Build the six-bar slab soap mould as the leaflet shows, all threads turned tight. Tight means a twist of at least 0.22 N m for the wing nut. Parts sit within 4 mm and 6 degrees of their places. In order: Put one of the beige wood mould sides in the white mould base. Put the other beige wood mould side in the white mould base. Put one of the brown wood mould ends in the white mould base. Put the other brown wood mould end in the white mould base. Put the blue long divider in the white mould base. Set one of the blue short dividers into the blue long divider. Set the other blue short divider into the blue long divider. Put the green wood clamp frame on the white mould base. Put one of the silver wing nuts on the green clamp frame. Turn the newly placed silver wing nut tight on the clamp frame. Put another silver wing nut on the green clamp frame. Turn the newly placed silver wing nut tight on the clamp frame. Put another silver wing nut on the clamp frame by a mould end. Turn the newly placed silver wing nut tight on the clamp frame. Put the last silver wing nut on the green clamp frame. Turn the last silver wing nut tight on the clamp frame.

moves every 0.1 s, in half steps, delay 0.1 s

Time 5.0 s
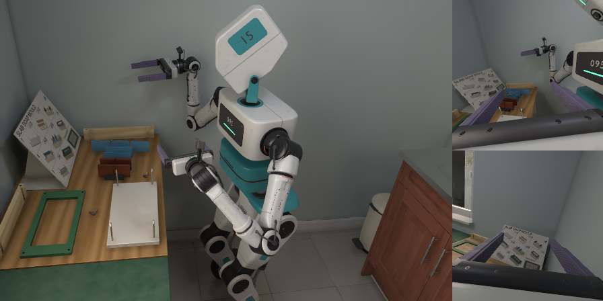C531 R415653655408507461460493591128e483723683 L474674542461511591592497540128e552721476

hold
R505498503 L501498494498498499500
R512492506 L501494480495496497500
R529488513 L505492460490490497500
R544486518 L505490437485484494500
R562486528 L508492414479478489500
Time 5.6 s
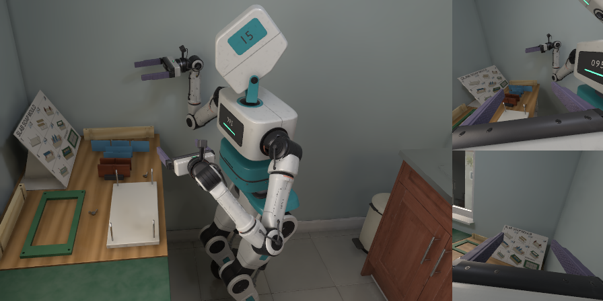C531 R419651657408507461460493591128e483722684 L474673536456517588589497545128e553718473

R577488538e526486533 L509496395476474485500
R584496541e555492542 L512502385474472484500
R587506540e567500537 L514508381472472484500
R580512537e569508524 L512516380474472480500
R568514530e567512514 L512524380477472479500
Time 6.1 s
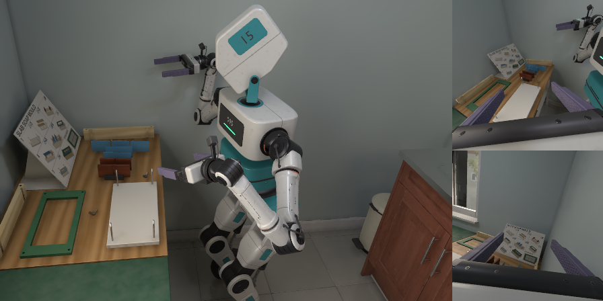C531 R441650667408507461460493592128e492720692 L478673506441543568575498566128e565703461

R549514523e555512506 L512526389478472482500
R533512515e538510501 L512530407480476483500
R516508508e521506499 L509528430485482485500
R505506503 L506522454490488488500
L502512474495492493500
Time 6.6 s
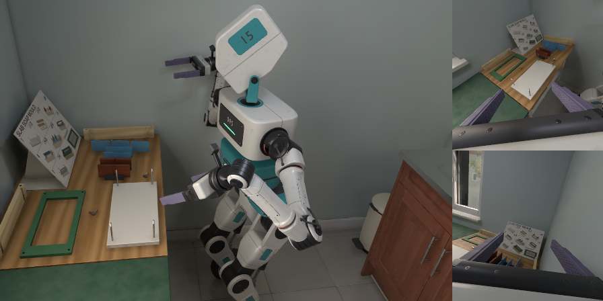C531 R451653672408507461460493591128e504723693 L481680481437562546559500581128e575692457

L500504491
hold
hold
hold
L500500500 B500500505
B500500518
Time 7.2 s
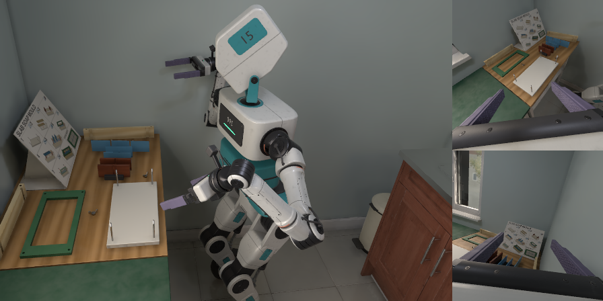C531 R451653671408507461460493591128e504723693 L481681479437564544557500582128e576691456

L501500498 B500500535
R499498497 B500500550
L503500499 B500500560
B500500565
R500500500 B500500565
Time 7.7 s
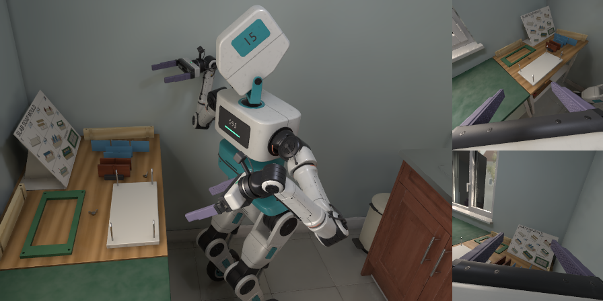C531 R438653653416507446445493583128e490723685 L501681468431564533542500591128e596691461

B500500559
B500500547
B500500532
B500500515
R500500504 L497500501 B506500503
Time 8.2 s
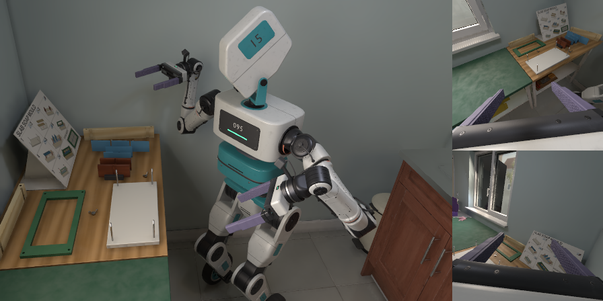C531 R429653631427507432431493572128e472723671 L524681461426564520525500597128e620691472

B519500499
B535500499
B547500499
B555500499
B556500500
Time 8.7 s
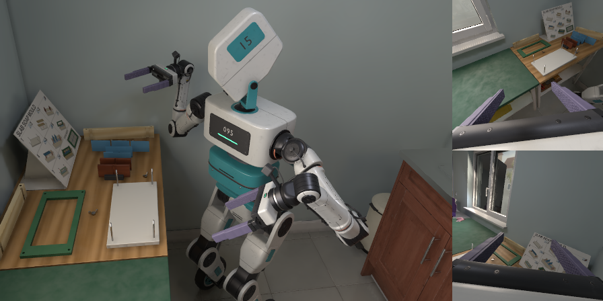C531 R418653621427507432431493572128e463723661 L512681450426564520526500597128e611691463

B553500500
B544500500
R502500501 B532500499
B516500499
B503500498
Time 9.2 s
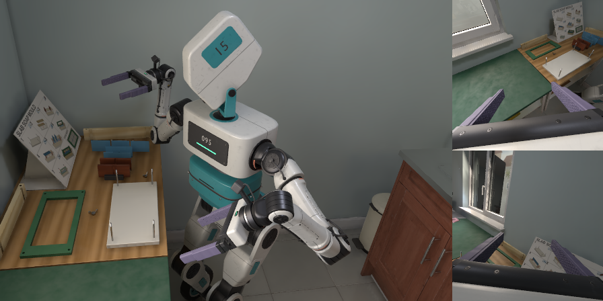C531 R401653604427507432432493573128e444723643 L495681433426564520526500597128e592691444

B498500495
B499500488
B500500482
L498502499 B500500476
R503500504 L499500502 B500500470
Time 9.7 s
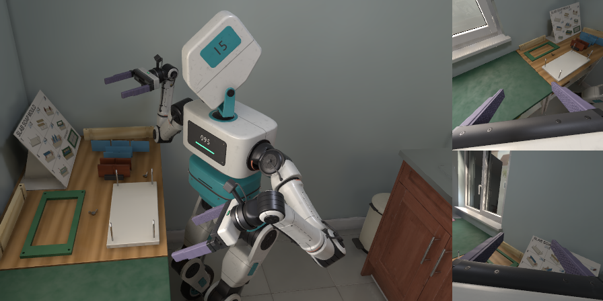C531 R403653609424507435435493575128e447723645 L489681434427564523530500595128e588691441

B501500464
B501500459
B500500453
B500500448
B500500444
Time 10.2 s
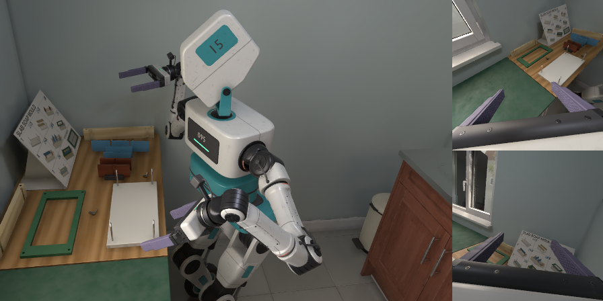C531 R410653625416507446445493583128e459723655 L472681440431564533542500591128e570691434

L498500499 B500500440
R500500500 B500500435
L499500502 B500500431
B500500428
B500500425
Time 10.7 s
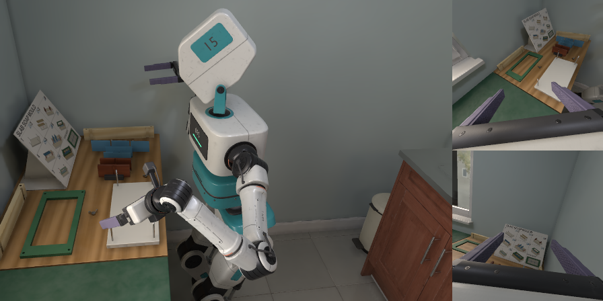C531 R431653653405507470469493595128e483723668 L442681459442564550565500576128e538691427

B500500422
B500500420
B500500418
R502500501 B500500417
B500500416
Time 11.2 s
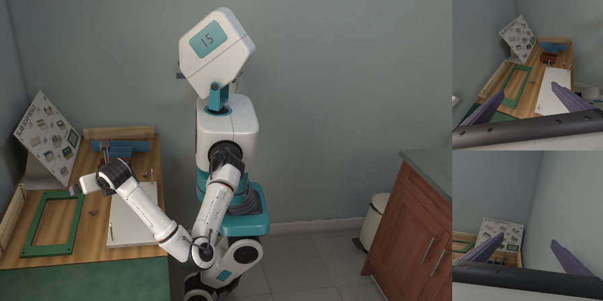C531 R463653677400507499499493600128e516723676 L415681489459564565585500553128e498691429

B500500415
B500500415
B500500415
B500500416
B500500417
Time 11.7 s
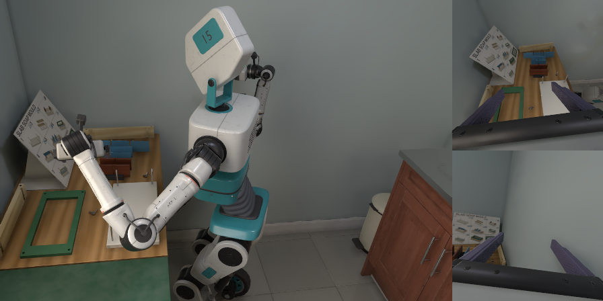C531 R499653690404507528528493596128e553723673 L398681523480564574596500527128e457691445

B500500419
B500500421
B500500423
B500500426
B500500430
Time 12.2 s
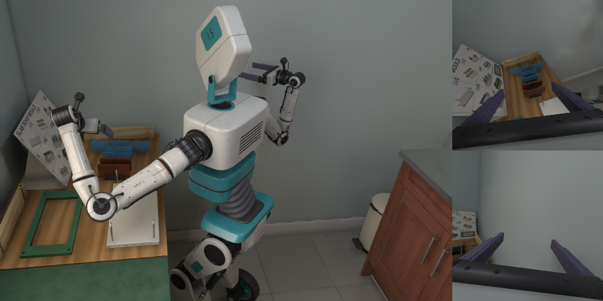C531 R543653692419507558558493581128e586723659 L393681568505564576600500493128e425691471

B500500433
R497500501 B500500437
B500500441
B500500446
B500500450
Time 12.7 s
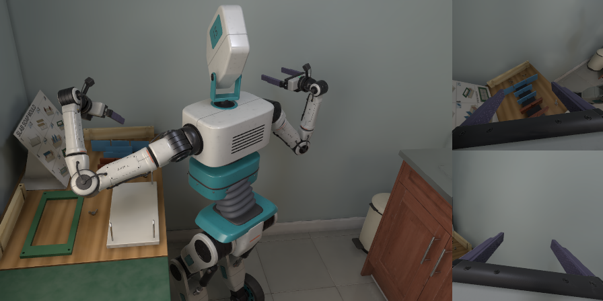C531 R571653685434507575574493567128e608723641 L397681597522564573596500472128e405691499

B500500456
B500500461
L499500497 B500500467
B500500472
B500500478
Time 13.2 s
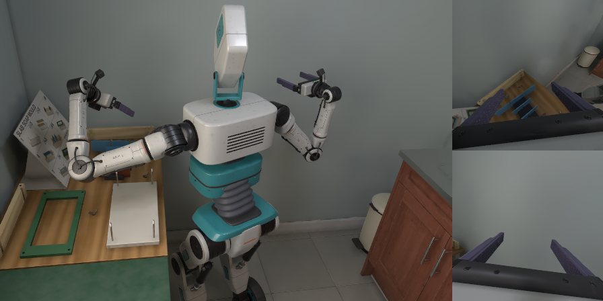C531 R591653675448507585585493553128e620723627 L405681618534564568590500456128e397691519

R499500502 B500500484
R497500501 L498500499 B500500490
R497500501
hold
hold
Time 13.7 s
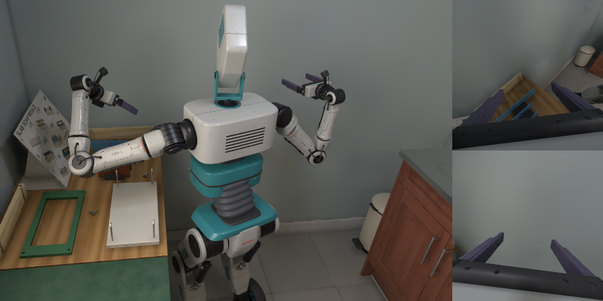C531 R596653673451507587587493549128e623723622 L408681623537564567588500452128e395691526

hold
R500488500 L502498488500498500460
R500474500 L505494473499496502460
R501454498 L504492453500494504460
R503436499 L503490434500492504500e518514457
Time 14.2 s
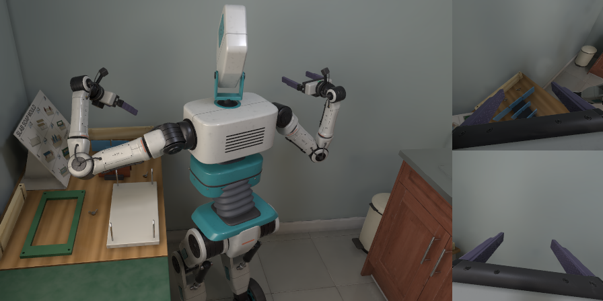C531 R596649673451507587587493549128e625720623 L408680619535565568589501454128e395690522

R512424502 L493492413497488505500e522540475
R526422507 L482498399496486507500e526544475
R545434512 L469504394496486507500e530532459
R565452518 L458508393495486506460e530518450
R584476521 L450510396495486506460e533510445
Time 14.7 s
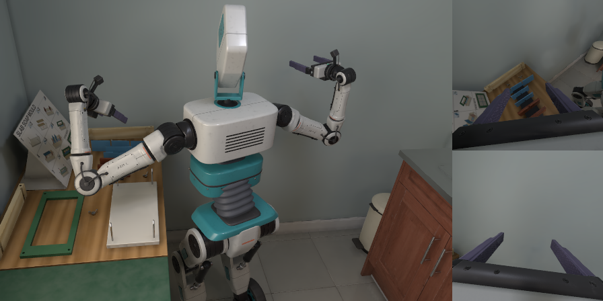C531 R603630675451508587587493550128e637700629 L403679594522566572594506466086e402699513

R595496524 L444514399495486506466e535502441
R597514525 L439518401495486506500e538498439
R592528523e504514475 L435522403494486508500e540494440
R579534521e504520462 L431526406495486509500e543490439
R564534515e503518459 L429528407496484507500e546484438
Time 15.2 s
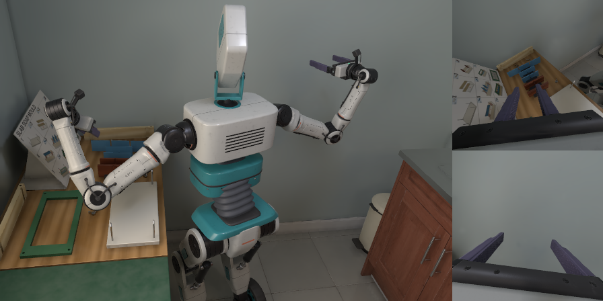C531 R628632681450507587586493550128e638698628 L387684567508570571597511478044e413701497

R544530511e499516470 L425532410495484506500e547476439
R526524507 L424536411495484506500e547470443
R512512504 L422542415495484506500e538476457
R503504499 L421544417495484509500e524488476
L420550420495484509500
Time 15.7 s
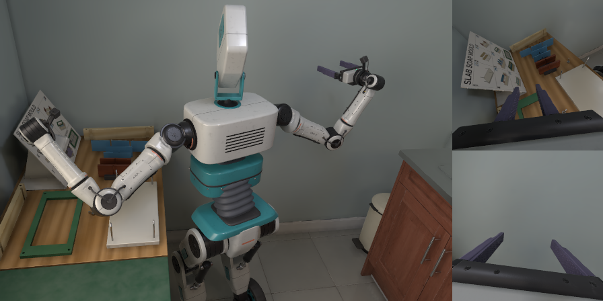C531 R636638683451507587587493549128e638702622 L368693543494572569598516491044e424695483

L420556425495482506500
L419560429495482506500
L422564433494484508500
L424570438495484506500
L426572446495484506500
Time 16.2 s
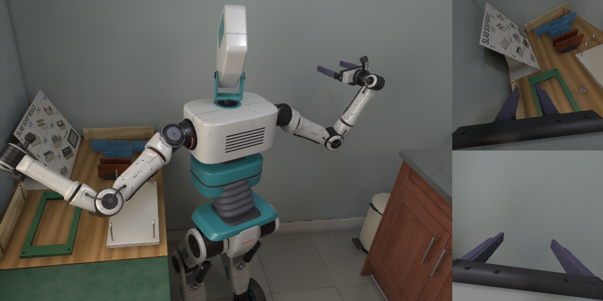C531 R636638683451507587587493549128e638702622 L349706525481574565598522503044e426695482

L431570455495484506500e486508513
L439568462495486506500
L449560469495488504500
L460550477494490503500
L472536485496492503500
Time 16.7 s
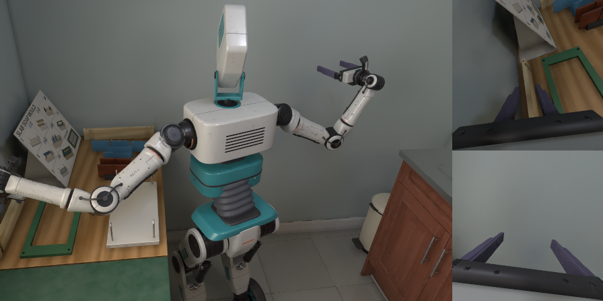C531 R636638683451507587587493549128e638702622 L330725513470575559595527515044e422696485

L482524491
L491512495
hold
hold
hold
L506508501
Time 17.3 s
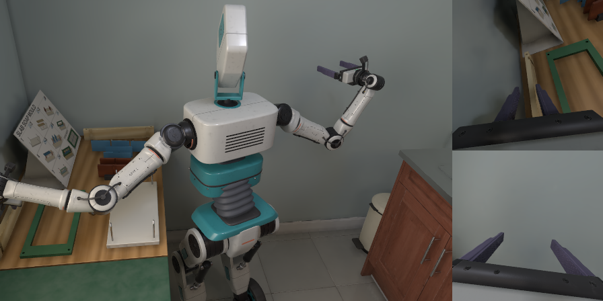C531 R636638683451507587587493549128e638702622 L327729512468575557595527517044e421696486

L512518504
L510532503
L504542502
L497544501
L492540498
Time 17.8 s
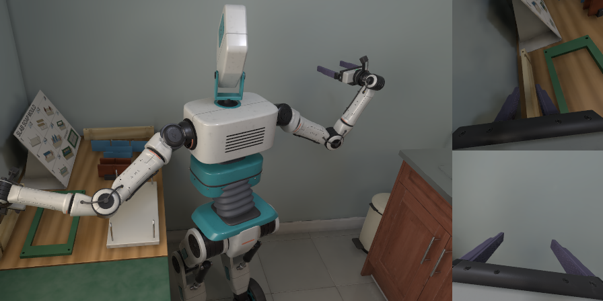C531 R636638683451507587587493549128e638702622 L329734512468576557595528517044e423699485

L492528498
L496516500
hold
hold
L500500500
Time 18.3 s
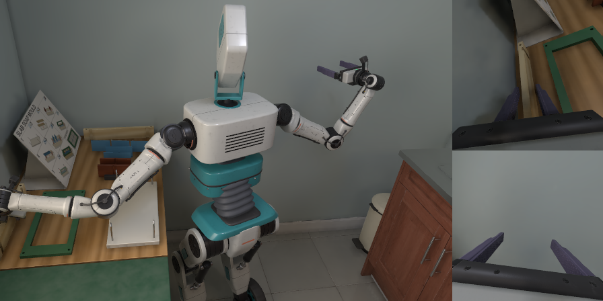C531 R636638683451507587587493549128e638702622 L328742512468575557595527517044e423700487

hold
L500500500500500500460
L500500500500500500460
L500500500500500500460
hold
L500500500500500500466
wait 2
